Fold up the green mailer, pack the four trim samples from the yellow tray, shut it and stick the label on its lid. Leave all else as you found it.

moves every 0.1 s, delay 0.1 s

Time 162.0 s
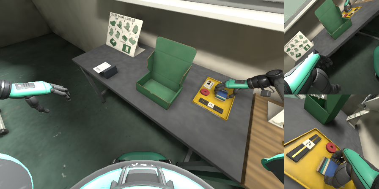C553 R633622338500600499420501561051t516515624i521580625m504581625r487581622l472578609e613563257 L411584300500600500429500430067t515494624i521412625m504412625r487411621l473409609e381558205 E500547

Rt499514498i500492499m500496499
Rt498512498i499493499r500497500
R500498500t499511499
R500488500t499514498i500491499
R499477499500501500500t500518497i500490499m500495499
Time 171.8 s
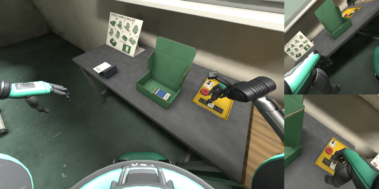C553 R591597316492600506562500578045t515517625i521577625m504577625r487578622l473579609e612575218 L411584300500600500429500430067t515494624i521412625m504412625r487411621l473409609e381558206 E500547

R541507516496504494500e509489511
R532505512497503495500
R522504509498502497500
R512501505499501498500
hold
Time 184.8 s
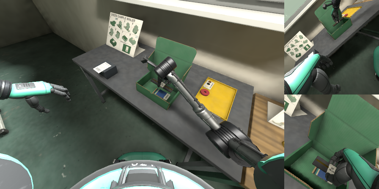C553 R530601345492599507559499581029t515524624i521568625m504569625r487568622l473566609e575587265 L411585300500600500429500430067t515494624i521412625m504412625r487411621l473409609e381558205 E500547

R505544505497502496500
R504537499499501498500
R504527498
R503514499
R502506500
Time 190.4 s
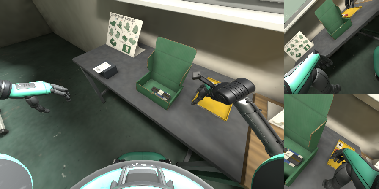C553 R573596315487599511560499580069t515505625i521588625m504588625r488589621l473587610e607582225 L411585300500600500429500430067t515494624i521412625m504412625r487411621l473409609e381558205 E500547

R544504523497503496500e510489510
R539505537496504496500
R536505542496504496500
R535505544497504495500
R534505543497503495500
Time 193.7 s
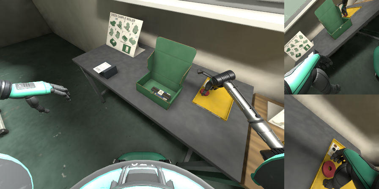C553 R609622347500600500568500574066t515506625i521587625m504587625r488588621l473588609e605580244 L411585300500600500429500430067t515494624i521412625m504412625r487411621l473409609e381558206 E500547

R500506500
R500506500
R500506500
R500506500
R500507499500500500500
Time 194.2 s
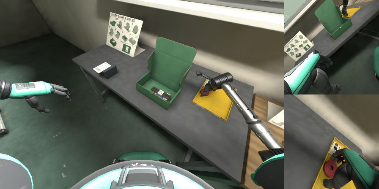C553 R609625348500600500568500573066t515506625i521587625m504587625r488588621l473588609e604580244 L411585300500600500429500430067t515494624i521412625m504412625r487411621l473409609e381558206 E500547

R500500500m500501501
hold
R500500500m500501501
hold
hold
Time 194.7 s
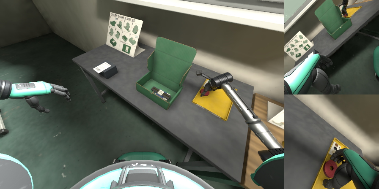C553 R609624347500600500568500573066t515506624i521587625m504587625r488588621l473589609e604580244 L411585300500600500429500430067t515494624i521412625m504412625r487411621l473409609e381558205 E500547

hold
Rt500505500i500495500m500495500r500495500l499497500
Rt500510500i500489500m500489500r500489500l499492500
Rt500511500i500489500m500488500r500488500l499491499
Rt500505500i500498500m500499500r500495500l500496499
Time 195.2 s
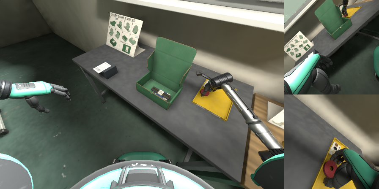C553 R609624347500600500568500573054t515512625i521580625m504581626r488581621l473582611e604580244 L411585300500600500429500430067t515494624i521412625m504412625r487411621l473409609e381558206 E500547

Rt501512498i500496499m500499499r500498500l500499499
Rt501521497i500491499m500497499
R500498500t501522496i499489499m500494499r500499500l500499500
R500493500t501522496i499486498m500491499r500498500l500498500
R500491500i499485498m500490498r500496500l500496500
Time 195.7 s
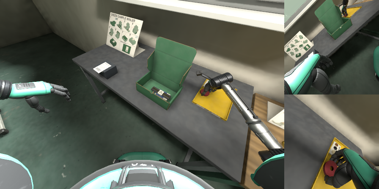C553 R609624347500600500568500573049t515517624i521580625m504582625r488576621l473578609e605580244 L411585300500600500429500430067t515494624i521412625m504412625r487411621l473409609e381558205 E500547

hold
R500498500i500485498
hold
hold
R500489500
R499478498
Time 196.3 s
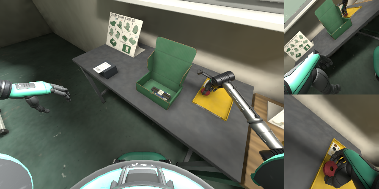C553 R609622347500600500568500573049t515516624i521579625m504580625r488574621l473575609e605580244 L411585300500600500429500430067t515494624i521412625m504412625r487411621l473409609e381558205 E500547

R494468491501499501500
R486467481502498502500
R478471470503497502500
R472478462503497503500
R470483458502497504500t501521496i499487498r500498500
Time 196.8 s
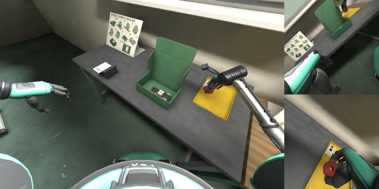C553 R601607337497600504565499576049t515516624i521579625m504580625r488574621l473575609e609578235 L411585300500600500429500430067t515494624i521412625m504412625r487411621l473409609e381558206 E500547

R469484457502497504500
R469484457502496504500
R468484459503496504500e501499468
R464485466503497504500e498501477
R458488475503497504500e496504491
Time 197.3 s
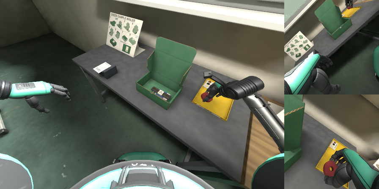C553 R585599317491599510561498579049t515516624i521579625m504580625r488574622l473575609e610578220 L411585300500600500429500430067t515494624i521412625m504412625r487411621l473409609e381558206 E500547

R453491490502497503500e493508512
R449496502501498503500
R447497508501498503500
R446498505501498503500
R446498500501498502500
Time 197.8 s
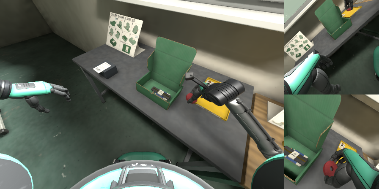C553 R562596317486598512559498581049t515516624i521579625m504580625r488574622l473575609e606583228 L411585300500600500429500430067t515494624i521412625m504412625r487411621l473409609e381557205 E500547

R447498498
R449499506501499501500
R452499519
R457499531t500520496m501492499r500497499
R462499538
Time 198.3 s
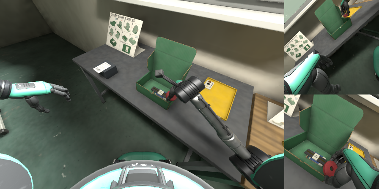C553 R536595321485598514557498582049t515516624i521579625m504580625r488574622l473575609e590591245 L411584300500600500429500430067t515494624i521412625m504412625r487411621l473409609e381558206 E500547

R466499542500500500500e467495538
R470499544e469491537
R477500548498501498500t500521496r500499500e470486537
R483504551496502496500
R486510551495502494500
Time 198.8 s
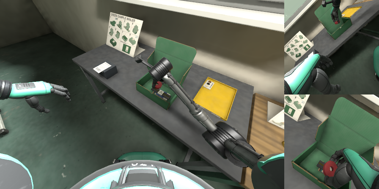C553 R522595343487599511558498581049t515516624i521578625m504580625r487573621l473575609e572588265 L411585300500600500429500430067t515494624i521412625m504412625r487411621l473409609e381558206 E500547

R486519547495502494500
R485531536495502494500
R486541525495502494500
R490546514496502495500
R494543508
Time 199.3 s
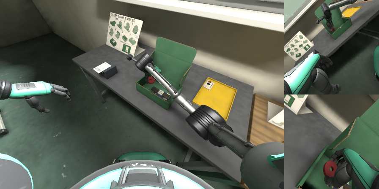C553 R514609361499600501560500580049t515516624i521578625m504580625r487574621l473575609e557580277 L411585300500600500429500430067t515494624i521412625m504412625r487411621l473409609e381558205 E500547

R498535503
R501526501500500500500
R502515499
hold
hold
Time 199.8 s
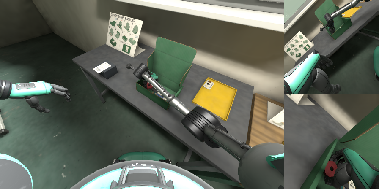C553 R513622363500600500561500579049t515516624i521578625m504580625r487574621l473575609e552581276 L411585300500600500429500430067t515494624i521412625m504412625r487411621l473409609e381558205 E500547

hold
R500501500
R500503500
R500505500
R500506500
R500506500e502499501
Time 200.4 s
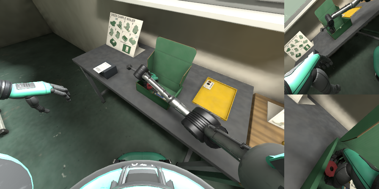C553 R514624363500600500561500579049t515516624i521578625m504580625r487574621l473575609e553581276 L411585300500600500429500430067t515494624i521412625m504412625r487411621l473409609e381558205 E500547

R500506500
R500500500
hold
hold
hold
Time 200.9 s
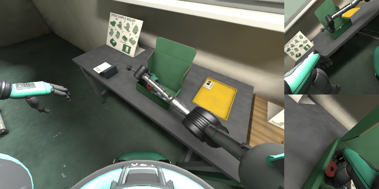C553 R513624363500600500561500579049t514515624i521578625m504580625r487574621l473575609e553581276 L411585300500600500429500430067t515494624i521412625m504412625r487411621l473409609e381558205 E500547

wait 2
R501500500t501517497i499491499m500494499
Rt500506500i500496500m500498500r500499500
Rt500499500i500501500m500501500r500501500
Rt500499500i500501500l500502500
Rt500499500i500502500m500502500r500503500l500503500
Rt500498500i500502500m500503500r500503500l500504500
Rt500495500i500505500m500506500r500507500l500506500
Rt500493500i500505500m500508500r500510500l500508500
Rt500496500i500504500m500507500
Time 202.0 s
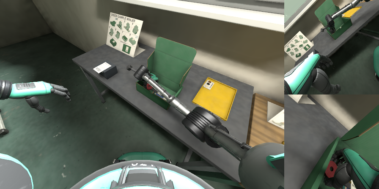C553 R514624363500600500561500579056t514511625i521582626m504583625r487578622l473580609e553581276 L411585300500600500429500430067t515494624i521412625m504412625r487411621l473409609e381558206 E500547

Rm500505500
R500499500m500503500l500502500
R500493500
R500488500m500499500l500502500
R500489500t501501500m500496500
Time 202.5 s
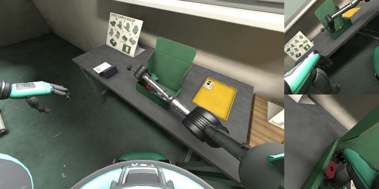C553 R514624363500600500561500579066t514507625i521586626m504591625r487586621l473587609e553581276 L411585300500600500429500430067t515494624i521412625m504412625r487411621l473409609e381558205 E500547

R500495500m500495500
hold
hold
hold
Re495503496
Re489507492
